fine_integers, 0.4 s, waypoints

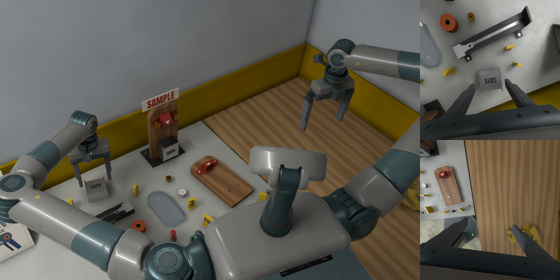R 448 -403 311, 0 0 -100, 0 -100 0, 128. L 656 327 72, 0 -1 -100, 1 100 -1, 86. Base. Camera -397 372 1239, 66 -30 -69, -37 -93 5
44778,-40254,31083,-31398,-9,32,12800,65580,32711,7211,-232,-31410,91,8634,0,0,0

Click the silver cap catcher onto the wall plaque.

44770,-40288,31064,-31392,-8,53,12800,65560,32629,7016,-558,-31431,10,8634,0,2,3
